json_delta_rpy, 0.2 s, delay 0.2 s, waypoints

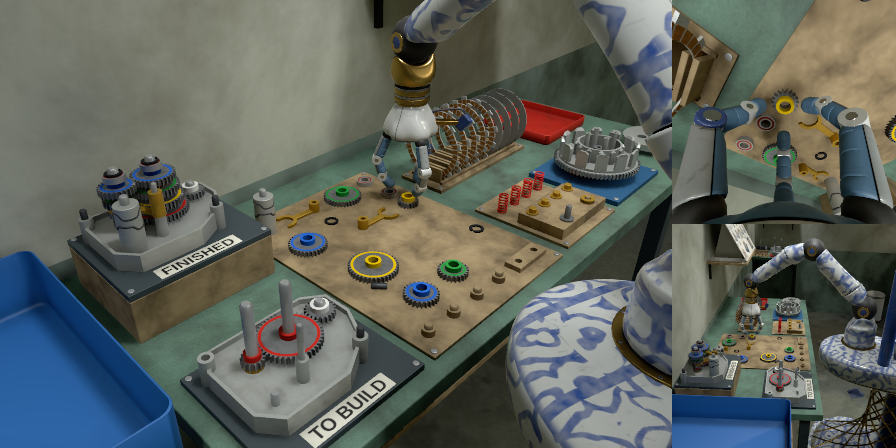R 585 51 46, 0 1 -100, -45 89 0, 46, tips 0 -31 147, 27 15 147, -27 15 147. Base. Camera -231 552 528, 79 -34 -51, -42 -91 -3

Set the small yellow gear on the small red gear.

{"arm": {"position": {"x": 0.0, "y": 0.0, "z": -10.0}, "rotation": {"roll": -0.2, "pitch": -0.3, "yaw": 0.3}, "thumb": {"thumb_x": 0.0, "thumb_y": -0.2, "thumb_z": 0.1}, "index": {"index_x": -0.1, "index_y": -0.2, "index_z": 0.0}, "middle": {"middle_x": 0.1, "middle_y": -0.2, "middle_z": 0.0}}, "base": {"forward": 0.0, "left": 0.1, "turn_left": 0.0}}
